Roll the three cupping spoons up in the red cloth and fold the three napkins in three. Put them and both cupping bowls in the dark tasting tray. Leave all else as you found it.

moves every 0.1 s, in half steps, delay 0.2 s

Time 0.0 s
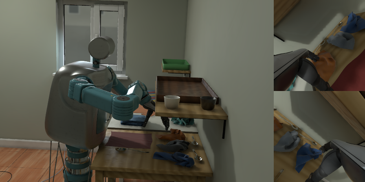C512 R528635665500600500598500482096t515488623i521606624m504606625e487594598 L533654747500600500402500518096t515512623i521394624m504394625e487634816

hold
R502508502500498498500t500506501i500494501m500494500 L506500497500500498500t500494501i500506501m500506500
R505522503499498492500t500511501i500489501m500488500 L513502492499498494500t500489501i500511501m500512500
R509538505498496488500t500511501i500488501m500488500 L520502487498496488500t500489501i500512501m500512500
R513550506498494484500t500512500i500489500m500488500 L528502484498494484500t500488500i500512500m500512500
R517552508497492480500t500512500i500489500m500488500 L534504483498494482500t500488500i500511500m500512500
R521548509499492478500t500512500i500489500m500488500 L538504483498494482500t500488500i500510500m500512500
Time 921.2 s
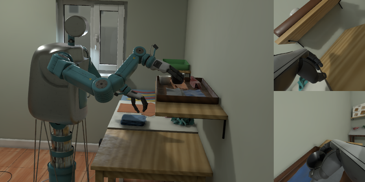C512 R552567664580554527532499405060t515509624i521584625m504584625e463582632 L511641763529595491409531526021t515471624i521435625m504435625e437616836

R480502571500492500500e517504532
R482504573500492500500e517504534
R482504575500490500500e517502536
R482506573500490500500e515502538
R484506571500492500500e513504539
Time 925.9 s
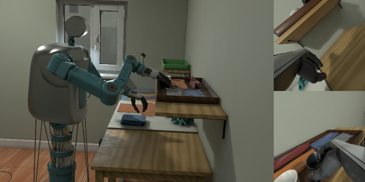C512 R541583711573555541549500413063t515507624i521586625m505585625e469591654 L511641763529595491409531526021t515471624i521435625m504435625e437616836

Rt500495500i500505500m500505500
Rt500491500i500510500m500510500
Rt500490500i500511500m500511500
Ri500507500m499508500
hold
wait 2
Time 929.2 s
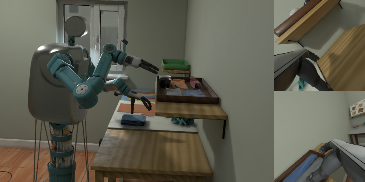C512 R519558657585541534537500407089t515495624i521599626m504599625e445586615 L511641763529595491409531526096t515512623i521396625m504394626e437616836

R481498452500506498500
R482500460500506500500
R483500466500504500500
R488500473500504500500
R491500479
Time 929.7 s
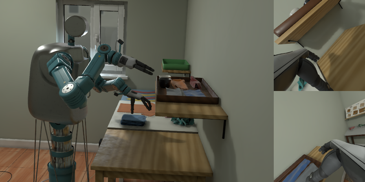C512 R513558643587541529532500405089t515495624i521599626m504599625e432584606 L511641763529595491409531526096t515512623i521396625m504394626e437616836

hold
R497500496
Re497494496
hold
hold
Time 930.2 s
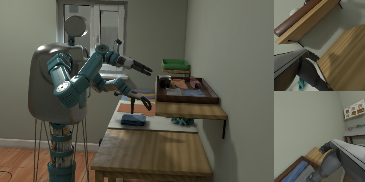C512 R511558639587541528530500405089t515495624i521599626m504599625e427583604 L511641763529595491409531526096t515512623i521396625m504394626e437616836

hold
hold
hold
hold
hold
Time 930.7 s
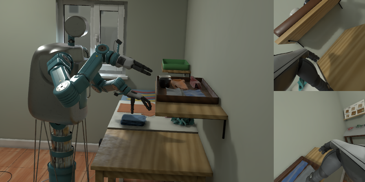C512 R511558639587541528530500405089t515495624i521599626m504599625e427582603 L511641763529595491409531526096t515512623i521396625m504394626e437616836

hold
hold
hold
hold
hold
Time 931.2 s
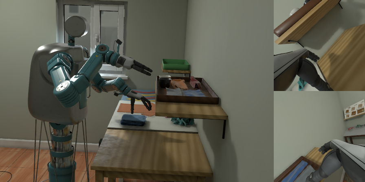C512 R511558639587541528530500405089t515495624i521599626m504599625e427582603 L511641763529595491409531526096t515512623i521396625m504394626e437616836

done
